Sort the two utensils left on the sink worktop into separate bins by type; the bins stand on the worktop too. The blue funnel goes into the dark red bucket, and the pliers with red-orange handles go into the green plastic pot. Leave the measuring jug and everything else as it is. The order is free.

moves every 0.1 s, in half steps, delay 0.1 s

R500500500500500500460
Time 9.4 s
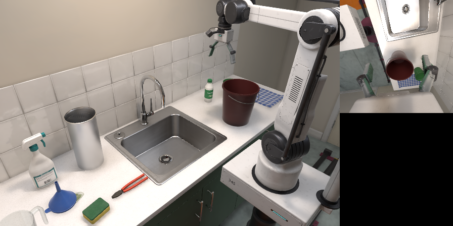C532 R567614561500600500434500575126e615546442

R494502499500500500460
R483504497500500500460
R464510494500500500460
R439516489500500500460
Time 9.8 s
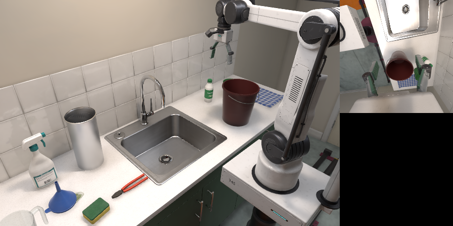C532 R566615561500600500434500575094e615546442

R411524482500500500465
R387532472
R373536460
R367540450
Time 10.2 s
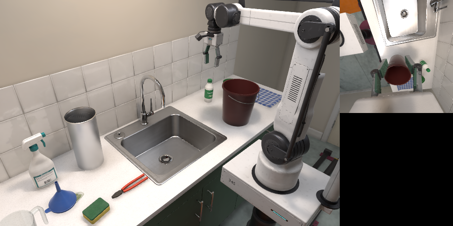C532 R553618558501600500434500575052e614546445

R367542440
R370544430
R376546421
R380546413
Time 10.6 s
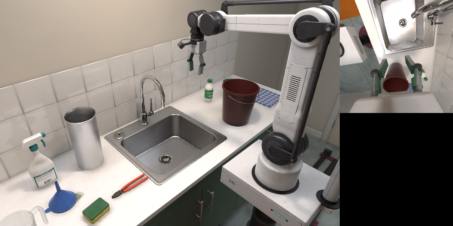C532 R532625548501600501434500575052e611546448

R383546411
R385546407
R386544409498498501500
R386542409
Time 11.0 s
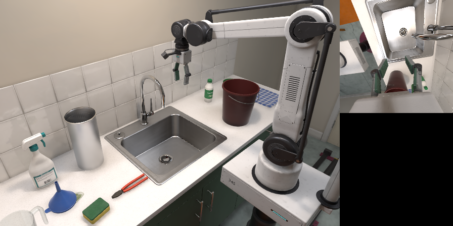C532 R514632534501600501434500575052e608546450

R386540412
R385538410
R382538409
R382538409
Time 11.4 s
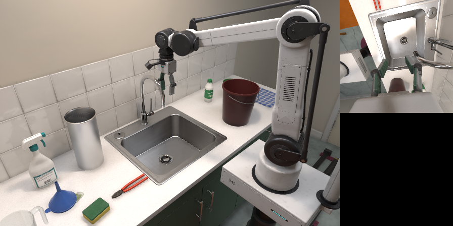C532 R496638520501600501433500575052e601547453

R382538409
R382538409
R381538408
R381538408
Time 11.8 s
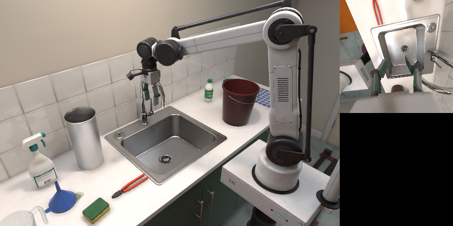C532 R478644506501600500433500575052e591549455

R381538408
R381538408
R381540408
R383540407
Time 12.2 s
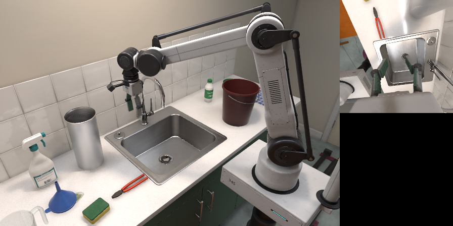C532 R459650492501600500433500575052e578553456

R384540408
R384538408
R382538409
R382540409
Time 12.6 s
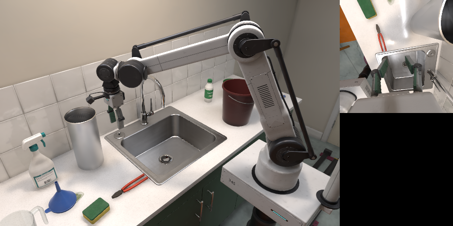C532 R441656478501600500433500575052e563559455

R382542409
R382542409
R382544409
R382544409500498503500
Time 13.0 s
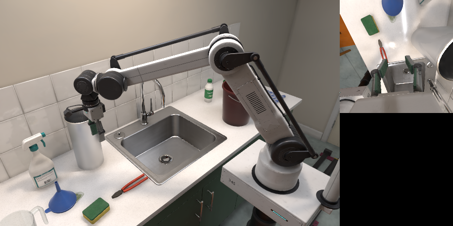C532 R423663463501600500433500575052e547568452

R384548408
R385548410
R386552412
R387556413
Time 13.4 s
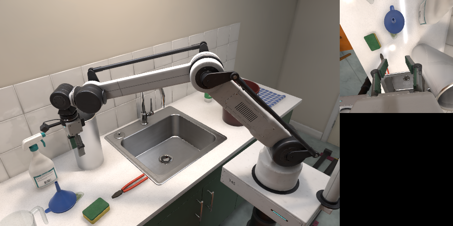C532 R405670449500600500433500574052e532582447

R396558419
R410558429
R434552449
R457544467
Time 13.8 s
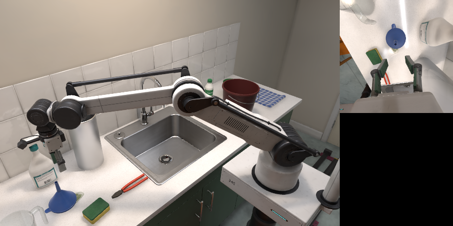C532 R389679437500600500433500574052e518602442

R477530482
R490518493
hold
hold
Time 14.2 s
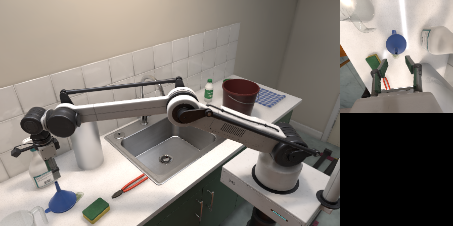C532 R385683434500600500433500574052e513611440

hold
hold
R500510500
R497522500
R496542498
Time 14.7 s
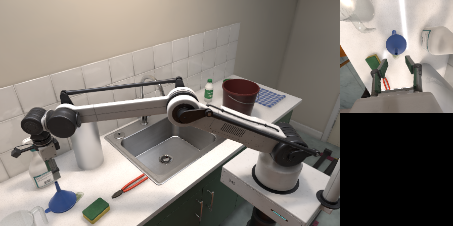C532 R385684434500600500433500574052e513611440

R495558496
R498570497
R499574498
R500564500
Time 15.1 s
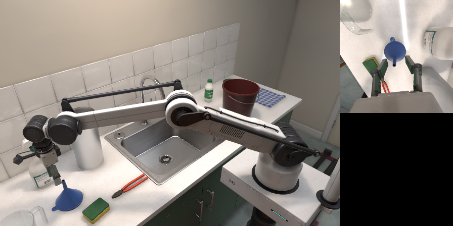C532 R384693433500600500433500574052e512614439

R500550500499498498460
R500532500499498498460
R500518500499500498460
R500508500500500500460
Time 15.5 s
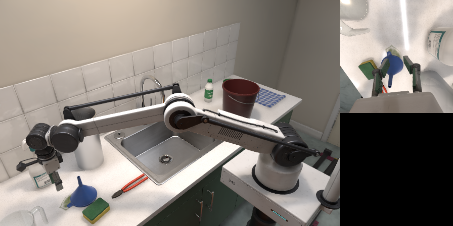C532 R384701433500600500432500574036e510617439

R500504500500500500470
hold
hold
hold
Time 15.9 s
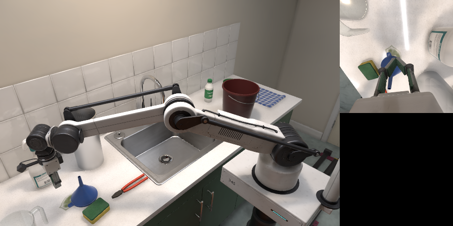C532 R384701433500600500432500574000e510618439

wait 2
R508494501500500500540
R518488504500500500540
R541476510501500502540
R560466516501500502540
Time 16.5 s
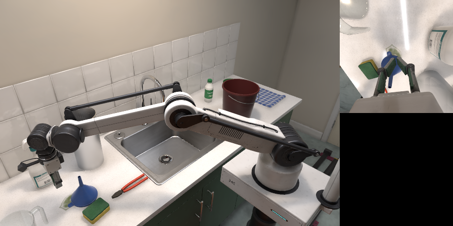C532 R386701433500600500432500574010e511616439

R582464523502500499536
R593472527
R586496528
R572518525
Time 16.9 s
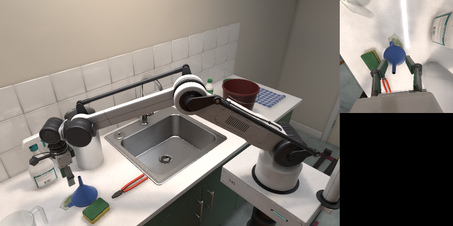C532 R398696437500600500432500574053e519600441

R548530520
R529532514500500500460
R516526508500500500460
R508518504500500500460
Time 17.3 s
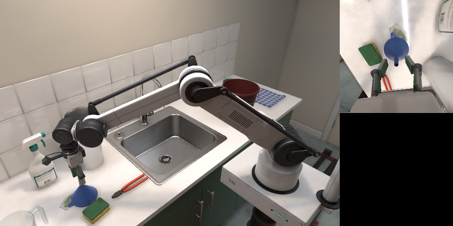C532 R406700440500600500432500574048e524593442

R503510500499500498460
R500504500499500498470
hold
hold
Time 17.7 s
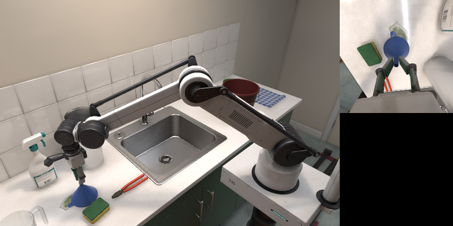C532 R406701440500600500432500574017e523593443

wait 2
R500492500
R501478502
R507452507
R516428513
R535406525503500500500
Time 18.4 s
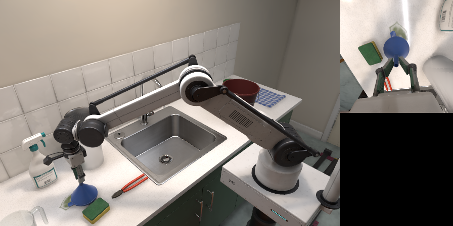C532 R406699441500600500432500574017e524592443

R551396537
R561402545
R564418545
R551442537
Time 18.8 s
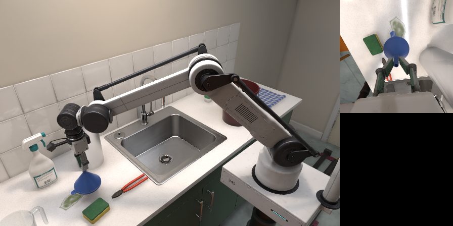C532 R413684445500600501432499574017e533581445

R538462527500500497500
R523478515
R511490509
hold
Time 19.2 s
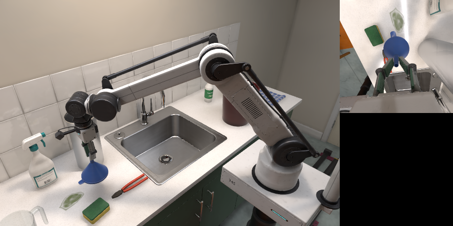C532 R420676450500600501432500574017e540575446

hold
hold
R507498507
R519494513
R541488530
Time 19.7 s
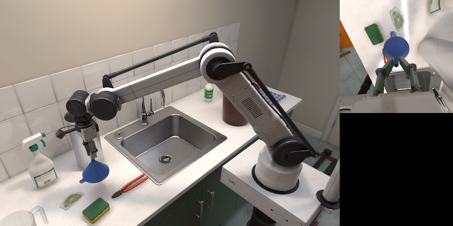C532 R420676451501600501432500574017e540574447

R561480545
R584474563
R601468578
R614464586
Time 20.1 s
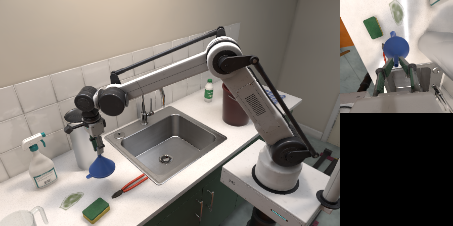C532 R428673457501600501432500574017e547569449

R620462589
R622464590
R622464590
R622464590502502496500
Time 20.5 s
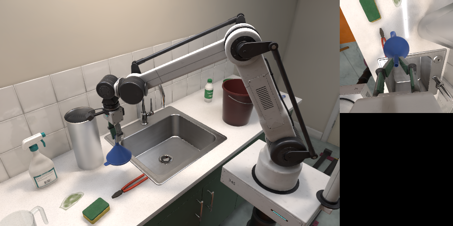C532 R446668471500600501432500574017e562559452

R622464590
R621464591
R622464593
R622464593
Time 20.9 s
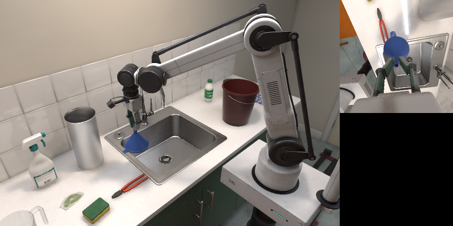C532 R465662485501600501433500574017e577553454

R622464593
R621464591
R621464591503500498500
R622466590
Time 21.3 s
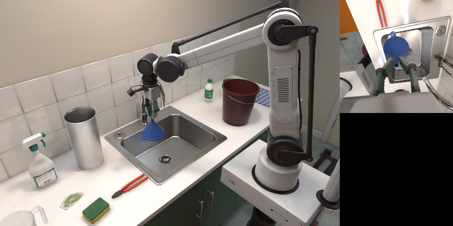C532 R483656500501600501433500574017e591549454

R622468593
R622468593
R622466593
R622464593502500496500
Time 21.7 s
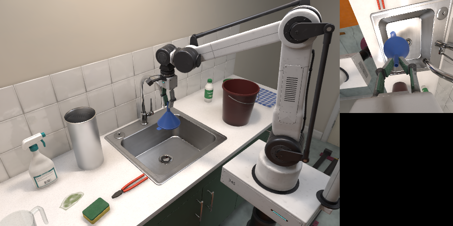C532 R502651514502600502433500574017e603547451

R622464593
R620464594
R620464594
R619464595
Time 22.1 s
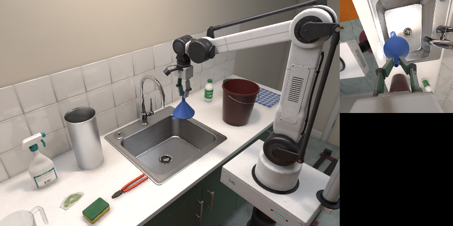C532 R521645529503600502433500574017e611546447

R619464595
R619464595503500498500
R619462595
R620464594
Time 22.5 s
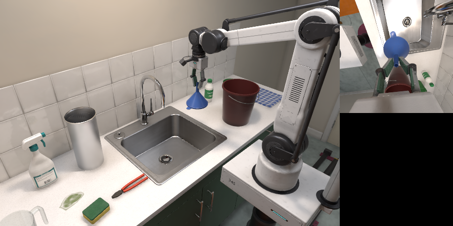C532 R539640543503600502433500574017e614546445

R620466594
R623470594
R625472593
R625474593
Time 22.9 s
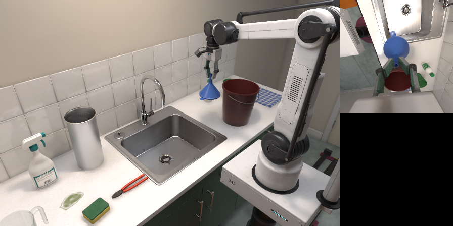C532 R558634558503600503433500574017e614546445

R626478592502500496500
R626480592
R628484591
R630488590
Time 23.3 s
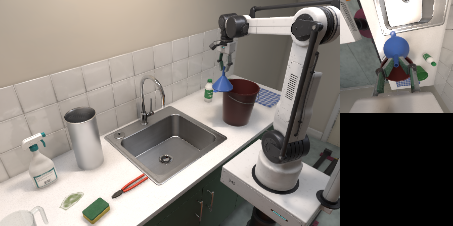C532 R577631572504600503433500574017e613546450

R627492586503500498500
R619494578
R603498566
R577500551
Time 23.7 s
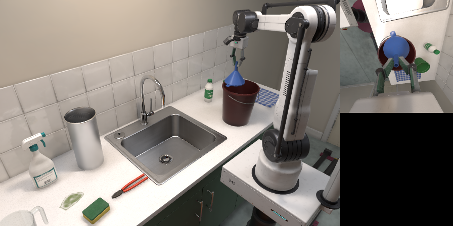C532 R597629586504600504433500574017e612547458

R554500535
R531500520
hold
R506500505
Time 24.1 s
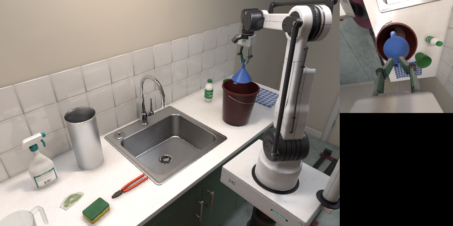C532 R607629592505600505433500574017e613548463

hold
hold
hold
R500510500
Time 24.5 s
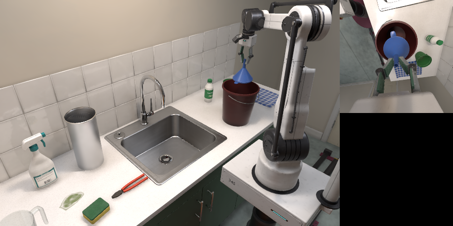C532 R608629593505600505433500574017e613548464

R498522501
R498546501
R497568502
R496596501
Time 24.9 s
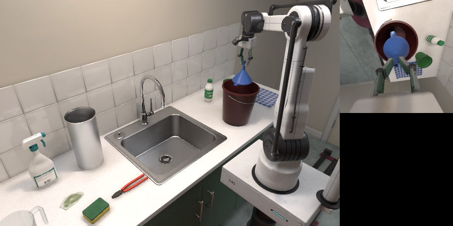C532 R608633593505600505433500574017e613548464

R497618500
R498634501
R500642500
R500644500
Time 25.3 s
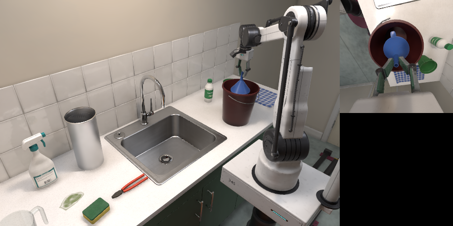C532 R607651593505600505433500574017e613549469

R500646500
R500646500
R500642500
R500630497
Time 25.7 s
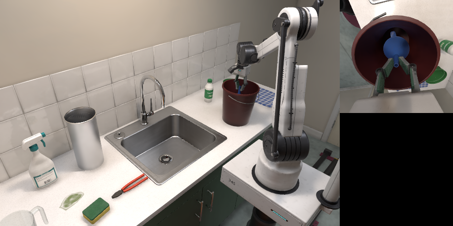C532 R607674593505600505433500574017e612552480

R500614497
R500592497
R500574500
R500556500
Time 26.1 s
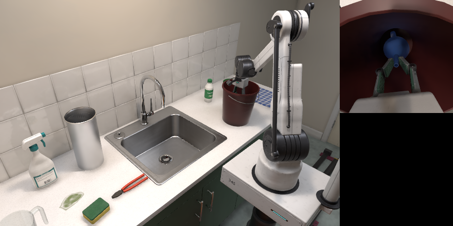C532 R607692593505600505433500574017e611556491

R500540500
R500524500
R500512500
hold
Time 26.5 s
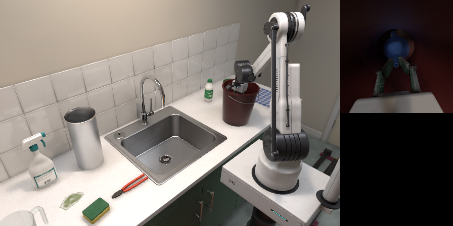C532 R608698593505600505433500574017e611559497

hold
hold
R500500500500500500528
hold
hold
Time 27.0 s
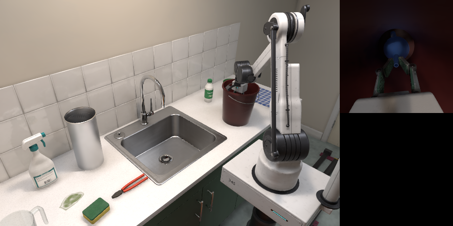C532 R607699593505600505433500574017e611559497

hold
hold
hold
hold
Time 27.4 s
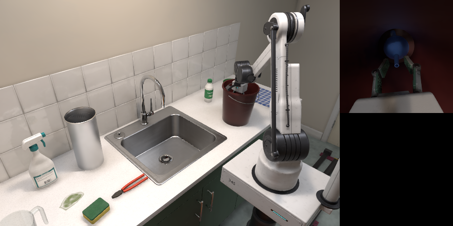C532 R607699593505600505433500574045e611559497

R500492500
R500482500
R500462500
R500442500
R500418500
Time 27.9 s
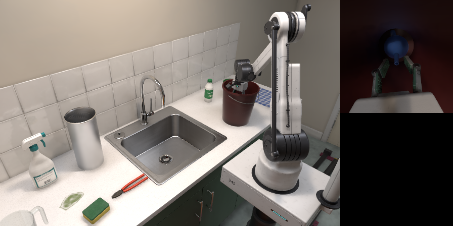C532 R607695593505600505433500574045e611558496

R500396500500498500500
R500380500
R500372500
R502370499500500500500
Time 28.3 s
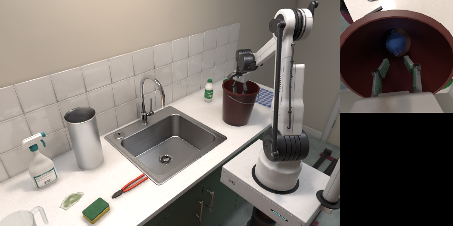C532 R607680593505600505432500574045e611554486

R500374497
R500388497
R499406498
R500430500
